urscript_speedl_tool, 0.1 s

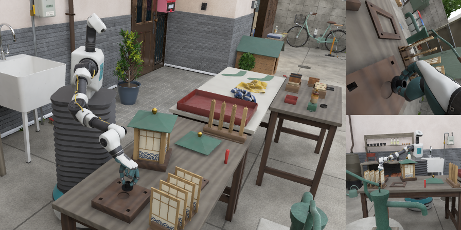R -135 908 1241, -3 94 -33, 100 1 -6, 19, tips 16 29 124, 23 61 125, 6 64 125, -10 38 58, -21 40 52. Base. Camera 1758, 3 40 91, 100 -8 0

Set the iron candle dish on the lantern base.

speedl(in_tool([0.001, -0.036, 0.086, 0.01, -0.02, 0.06]), a=5)
rq_move(244)
set_thumb([0.000, 0.000, 0.000])
set_index([0.000, 0.000, 0.000])
set_middle([0.000, 0.000, 0.000])
set_ring([0.000, 0.000, 0.000])
set_little([0.000, 0.000, 0.000])
set_base([0.000, 0.000, 0.00])
